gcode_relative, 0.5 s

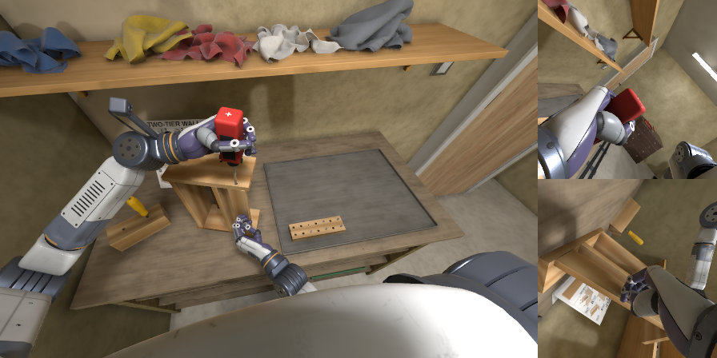R 410 -21 162, 99 -15 -1, 15 99 0, 0, tips 18 69 101, 22 43 114, 5 55 118, -12 61 120, -28 69 109. L 392 -49 501, -69 -72 4, -72 69 -12, 0, tips 18 -40 119, 20 -53 120, 6 -43 118, -11 -42 111, -28 -61 110. Base. Head -14 52. Camera 123 -17 737, 60 -15 -79, -24 -97 0

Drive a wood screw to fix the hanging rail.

T1 M100 (thumb) -6.7 -34.4 28.9
T1 M100 (index) 1.1 14.8 12.8
T1 M100 (middle) -0.6 1.5 7.7
T1 M100 (ring) -0.7 -4.4 2.1
T1 M100 (little) -0.2 -10.7 0.1
